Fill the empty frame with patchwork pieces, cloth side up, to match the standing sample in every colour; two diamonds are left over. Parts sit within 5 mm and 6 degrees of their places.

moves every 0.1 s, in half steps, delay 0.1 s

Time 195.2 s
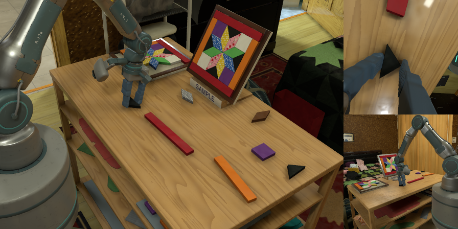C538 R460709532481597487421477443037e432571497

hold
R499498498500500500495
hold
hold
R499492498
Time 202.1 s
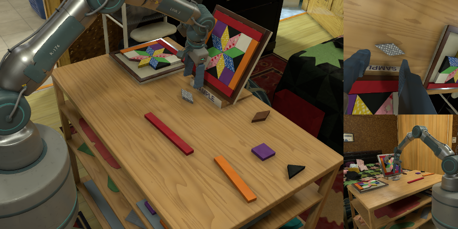C538 R520689552489597521456476587063e454585492

R582498399496556498500
R582498399496556498500
R582498399496554498500
R582498399497554497500
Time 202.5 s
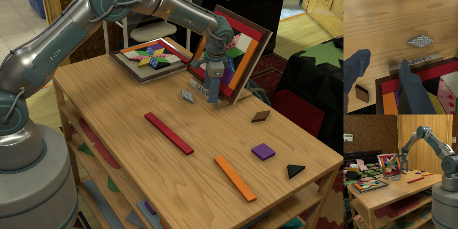C538 R538690531497597522493478597063e460586481

R581498401499554498500
R581498401497556500500
R582506399497556500500
R582516399496554498500
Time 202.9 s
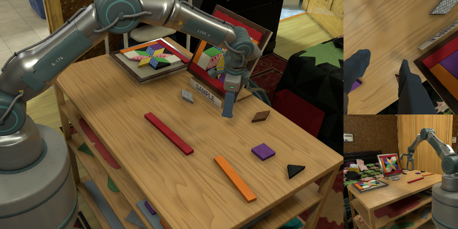C538 R555690509506598520532479592063e467590472

R582528399496554498500
R580534403497554500500
R574536409497550500500
R567532418499544498500
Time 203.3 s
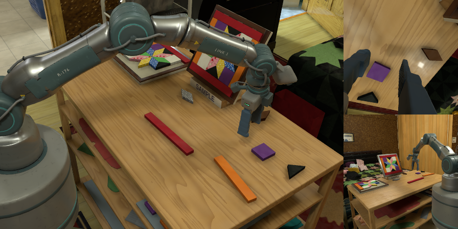C538 R573695488512598515566481572063e476602464

R544522443497530497500
R522510470497516497500
R506500492499506498500
R500498500499502498500
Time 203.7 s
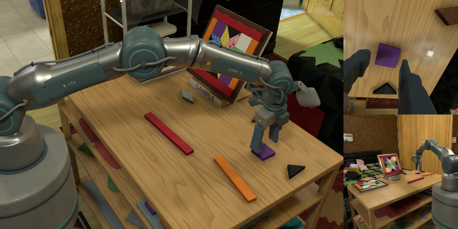C538 R584701475515598511581481555063e482613459

R498498501
hold
hold
hold
